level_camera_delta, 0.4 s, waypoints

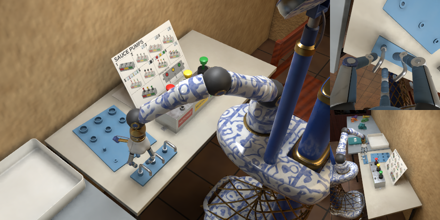R -116 1248 916, 0 100 -1, 65 1 76, 41, tips 0 -28 146, 25 14 146, -25 14 146. Base. Camera 2153, -1 72 69, 100 1 0

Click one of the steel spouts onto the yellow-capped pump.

R497543497500500500487t500508500i494497500m506497500 B500500500
